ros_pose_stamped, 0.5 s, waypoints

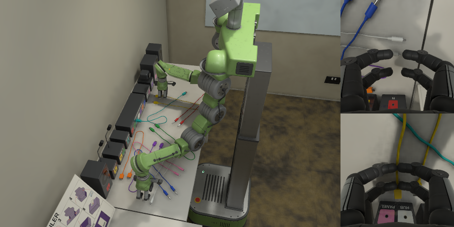R 468 -257 872, 1 0 -100, -13 99 0, 0, tips 18 -7 132, 18 7 131, -18 8 130, -18 -8 130. L 349 525 924, 0 0 -100, -1 100 0, 14, tips 18 15 131, 18 -15 130, -18 -15 131, -18 15 131. Base. Camera -8 1261 2249, 20 -69 -70, -97 -24 -4
right_pose: {position: {x: 0.4677, y: -0.2573, z: 0.8717}, orientation: {x: -0.063, y: 0.998, z: -0.001, w: 0.004}}
right_gripper: {position: 0.0000}
right_thumb: {thumb_x: 0.0183, thumb_y: -0.0072, thumb_z: 0.1316}
right_index: {index_x: 0.0184, index_y: 0.0074, index_z: 0.1313}
right_middle: {middle_x: -0.0184, middle_y: 0.0084, middle_z: 0.1303}
right_ring: {ring_x: -0.0184, ring_y: -0.0083, ring_z: 0.1304}
left_pose: {position: {x: 0.3489, y: 0.5246, z: 0.9236}, orientation: {x: 0.003, y: -1.000, z: 0.002, w: 0.000}}
left_gripper: {position: 0.0140}
left_thumb: {thumb_x: 0.0184, thumb_y: 0.0153, thumb_z: 0.1308}
left_index: {index_x: 0.0184, index_y: -0.0147, index_z: 0.1305}
left_middle: {middle_x: -0.0184, middle_y: -0.0152, middle_z: 0.1307}
left_ring: {ring_x: -0.0184, ring_y: 0.0153, ring_z: 0.1306}
base: {forward: 0.0000, left: 0.0000, turn_left: 0.000}

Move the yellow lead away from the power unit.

right_pose: {position: {x: 0.4604, y: -0.2603, z: 0.9003}, orientation: {x: -0.059, y: 0.998, z: -0.001, w: 0.002}}
right_thumb: {thumb_x: 0.0183, thumb_y: -0.0024, thumb_z: 0.1283}
right_index: {index_x: 0.0184, index_y: 0.0001, index_z: 0.1271}
right_middle: {middle_x: -0.0184, middle_y: 0.0029, middle_z: 0.1270}
right_ring: {ring_x: -0.0184, ring_y: -0.0028, ring_z: 0.1270}
left_pose: {position: {x: 0.3615, y: 0.5107, z: 0.9275}, orientation: {x: 0.003, y: -1.000, z: 0.002, w: 0.000}}
left_gripper: {position: 0.0146}
left_thumb: {thumb_x: 0.0184, thumb_y: 0.0156, thumb_z: 0.1305}
left_index: {index_x: 0.0184, index_y: -0.0154, index_z: 0.1304}
left_middle: {middle_x: -0.0184, middle_y: -0.0151, middle_z: 0.1308}
left_ring: {ring_x: -0.0184, ring_y: 0.0158, ring_z: 0.1302}
base: {forward: 0.0001, left: 0.0000, turn_left: 0.000}
